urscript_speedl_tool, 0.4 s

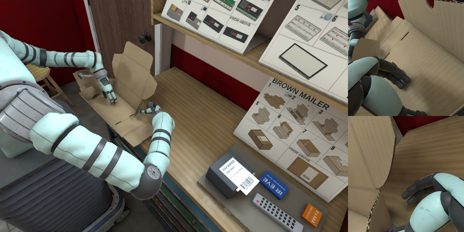R -95 647 656, -83 36 43, 54 27 80, 49, tips 12 9 104, 17 70 105, 3 70 106. L -282 671 732, 2 100 -1, -73 2 69, 49, tips 13 -8 104, 18 -70 105, 3 -70 105. Base. Camera 1536, 5 72 69, 100 -7 0

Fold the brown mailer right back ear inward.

speedl(in_tool([0.021, -0.013, 0.062, 0.17, 0.09, 0.36]), a=5) # right
rq_move(95) # right
set_thumb([0.002, -0.002, 0.000]) # right
set_index([0.000, 0.000, 0.000]) # right
set_middle([0.000, 0.000, 0.000]) # right
speedl(in_tool([0.000, 0.000, 0.000, 0.00, 0.00, 0.00]), a=5) # left
rq_move(113) # left
set_thumb([0.000, -0.002, 0.001]) # left
set_index([0.000, 0.000, 0.000]) # left
set_middle([0.000, 0.000, 0.000]) # left
set_base([0.000, 0.000, 0.000])
